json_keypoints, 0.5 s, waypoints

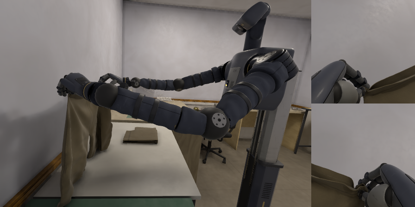R 864 -60 443, 73 37 -57, 55 17 82, 0, tips 17 48 121, 25 58 126, 3 55 125, -12 49 122, -27 51 110. L 799 295 446, 71 -45 -54, -57 9 -82, 0, tips 11 -51 120, 21 -55 126, 4 -58 128, -13 -47 122, -28 -49 109. Base. Camera 430 800 532, 10 -98 -20, -99 -11 6
{"right": {"points": [775.6, -104.5, 511.5, 858.1, -61.4, 435.1, 869.1, -58.1, 451.5], "thumb": [16.9, 48.4, 121.1], "index": [25.4, 58.0, 126.3], "middle": [3.1, 54.7, 125.4], "ring": [-12.2, 49.4, 121.5], "little": [-27.2, 50.8, 109.6]}, "left": {"points": [713.8, 348.6, 510.6, 793.6, 295.5, 437.7, 804.9, 293.8, 454.1], "thumb": [10.8, -51.2, 119.9], "index": [21.1, -55.4, 126.4], "middle": [3.8, -58.0, 127.7], "ring": [-12.6, -47.2, 121.7], "little": [-28.0, -48.8, 109.4]}, "base": [0.0, 0.0, 0.000]}

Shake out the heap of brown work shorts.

{"right": {"points": [722.1, -125.4, 502.8, 790.1, -72.5, 418.6, 802.0, -67.5, 433.8], "thumb": [19.7, 72.4, 107.1], "index": [19.6, 36.0, 116.5], "middle": [4.5, 45.8, 120.4]}, "left": {"points": [655.1, 343.9, 500.4, 725.4, 287.3, 420.6, 738.1, 285.0, 435.9], "thumb": [19.7, -73.3, 107.2], "index": [19.6, -32.9, 116.1], "middle": [4.7, -43.2, 119.7], "little": [-28.0, -49.3, 109.4]}}
